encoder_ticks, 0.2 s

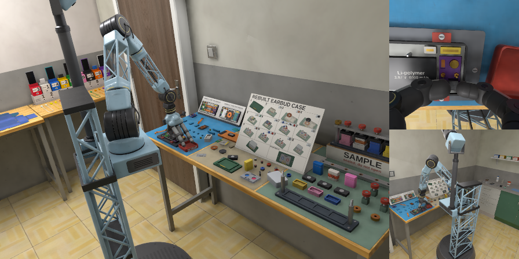R joints -73 39 -31 129 42 23 85, 411 342 27, 4 -5 -100, 23 -97 6, 6, tips 0 -17 158, 30 116 164, 0 13 160, -30 116 164. Torso joints 556. Camera -138 -1312 851, 34 85 -41, 90 -42 -12
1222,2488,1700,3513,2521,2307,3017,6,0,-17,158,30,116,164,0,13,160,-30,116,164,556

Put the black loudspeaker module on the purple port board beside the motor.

1223,2488,1701,3513,2522,2307,3016,4,0,-17,158,30,118,164,0,12,160,-30,116,164,556
